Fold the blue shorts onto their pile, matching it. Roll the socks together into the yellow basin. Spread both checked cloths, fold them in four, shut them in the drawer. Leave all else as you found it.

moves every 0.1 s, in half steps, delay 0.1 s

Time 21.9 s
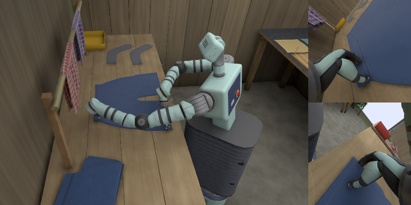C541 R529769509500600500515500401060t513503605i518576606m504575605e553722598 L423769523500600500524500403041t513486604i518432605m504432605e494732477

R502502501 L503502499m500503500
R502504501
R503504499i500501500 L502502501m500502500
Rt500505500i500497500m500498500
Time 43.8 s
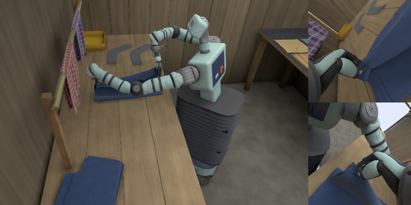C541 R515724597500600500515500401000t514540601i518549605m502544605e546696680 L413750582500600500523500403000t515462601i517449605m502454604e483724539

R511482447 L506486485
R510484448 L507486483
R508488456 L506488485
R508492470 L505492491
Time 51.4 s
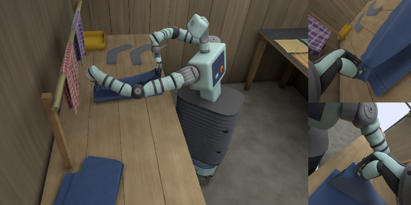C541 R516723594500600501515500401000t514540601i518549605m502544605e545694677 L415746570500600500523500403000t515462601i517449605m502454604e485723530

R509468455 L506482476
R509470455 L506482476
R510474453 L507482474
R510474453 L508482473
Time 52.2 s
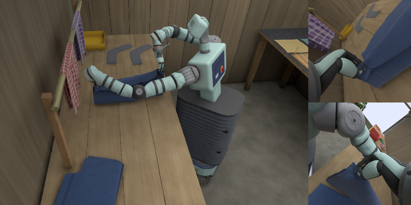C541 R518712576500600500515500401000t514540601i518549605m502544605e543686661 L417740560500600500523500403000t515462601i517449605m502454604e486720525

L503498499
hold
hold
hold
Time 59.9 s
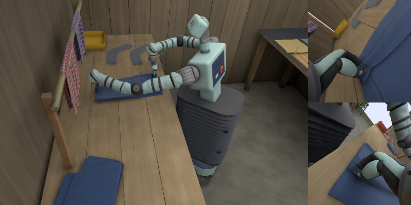C541 R511766638500600500515500401033t513520607i518566609m504567608e563725704 L412766591500600500523500403033t514480607i518433608m503434608e484730547

R502498505t500468496i500524495m499522497 L502498505t499541492m501479498
R502498505t500487497m500510497 L503498506t499522493m500489498
R502498505t500497499m500503499 L503498506t500504499
R501500507 L501498507t500495502m500497499
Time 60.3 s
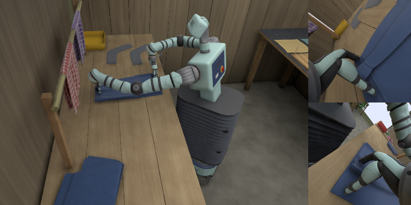C541 R511766639500600500515500401081t513489603i518586605m503589605e563725704 L412766592500600500523500403081t513517601i518414605m503411606e483729548

R501500507 L501498507
R502500505 L502498505
R502500505 L502500505
R502500505i500503499 L503500506
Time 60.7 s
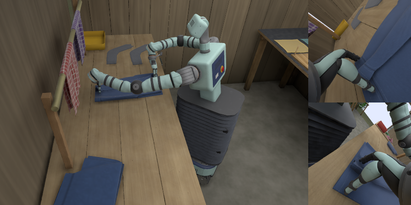C541 R511766640500600500515500401081t513490603i518586605m503589605e564725705 L411766594500600500523500403081t513511603i518414605m503410605e483729549

R501500507 L503498506
R501498507 L502498505
R502498505 L502498505
R502500505 L502498508
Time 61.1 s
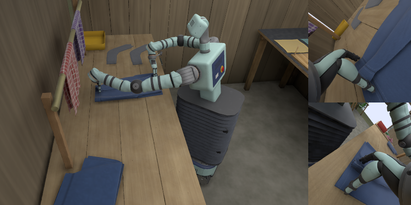C541 R510766642500600500515500401081t513490603i518588605m503589605e564725705 L411766595500600500523500403081t513511603i518414605m503410605e483728550

R501500507 L502500508
R501500507 L502500505
R502500505 L502498505
R502500505 L502498505
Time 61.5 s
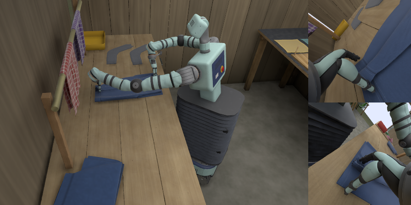C541 R510766643500600500515500401081t513490603i518588605m503589605e565725706 L411766597500600500523500403081t513511603i518414605m503410605e483728552

R502500505 L502498505
R501500507 L503498506
R501498507 L503498506
R502498505 L502500505
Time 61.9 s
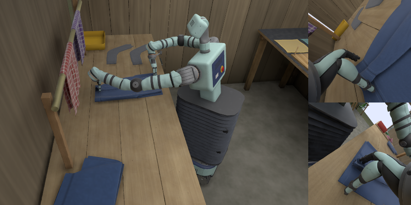C541 R510766645500600500515500401081t513490603i518588605m503589605e565725706 L411766598500600500523500403081t513511603i518414605m503410605e483727553

R500500504 L502500505
R501500507 L502498505
R501500507 L502498505
Ri500502499
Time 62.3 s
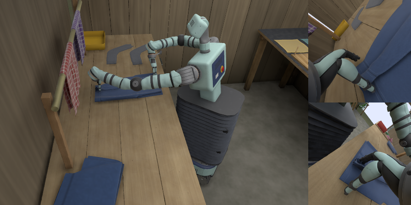C541 R510766646500600500515500401081t513490603i518588605m503589605e565724706 L411766599500600500523500403081t513511603i518414605m503410605e482726555

L504500502
hold
Ri500503499
hold
R502502501i500504498 L502502501
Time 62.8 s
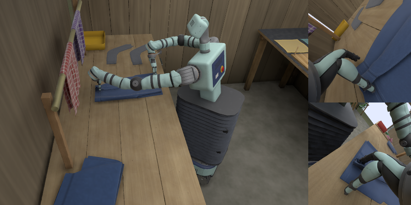C541 R510766646500600500515500401081t513490603i518588605m503589605e565724706 L411766599500600500523500403081t513511603i518414605m503410605e482726555

R502504501i500502499 L504506502
R503506504 L503506506500498500500
R502504505 L501504507
R501502507 L501500507500498500500
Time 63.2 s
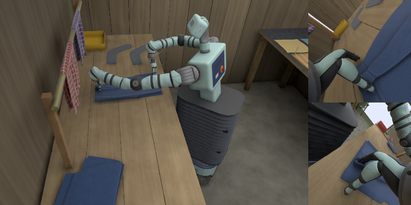C541 R510767647500600500515500401081t513490603i518589604m503589605e566725707 L411768600500600500524500403081t513511603i518414605m503410605e482726556

R501502507 L501500510500498500500
R500502509500500500500 L501500510500496500500
R500500512 L501498510t500499500
R500500512 L502498513
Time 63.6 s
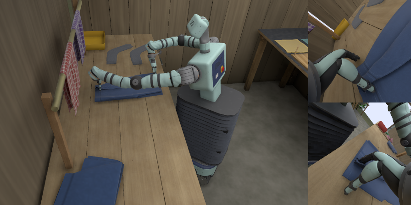C541 R509767649500600500515500401081t513490603i518589604m503589605e566725707 L410768602500600500526500403081t513511603i518414605m503410605e482726558

R499500513 L501500514500498500500
R500500516 L501500514500496500500
R500500516 L501498514499496502500i500497499
R500500516 L501498514
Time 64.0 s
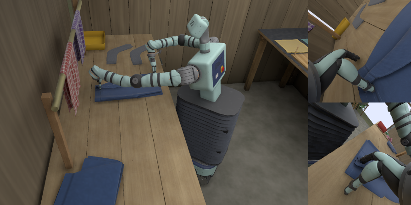C541 R509767652500600500515500401081t513490603i518590604m503589605e567725708 L410768605500600500528500404081t513511603i518414605m503410605e482725560

R499500518 L500498516502498501500
R498500520 L500498516502496501500t500499500
R498500520i500501499 L502498517500496500500
R497500521 L501500519
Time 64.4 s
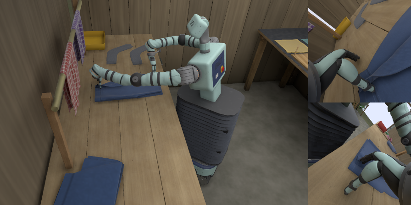C541 R508767656500600500515500401081t513490603i518589604m503589605e568724709 L409768609500600500530500405081t513510603i518412605m503410605e482723563

R499500522i500501500 L501500519500498500500
R501500519 L500498516t500501500
R499500513 L501498510500498500500
hold
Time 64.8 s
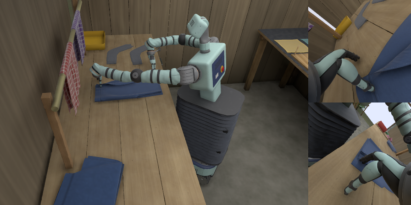C541 R508767660500600500515500401081t513490603i518589604m503589605e569724710 L408768613500600500531500405081t513511603i518412605m503410605e482717570

hold
hold
hold
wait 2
L505500498
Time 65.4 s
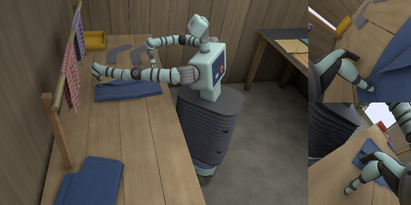C541 R508767661500600500515500401081t513490603i518589604m503589605e569724710 L408768613500600500531500405081t513511603i518412605m503410605e482717570

hold
hold
hold
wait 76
R503488511500506500500 L509498505
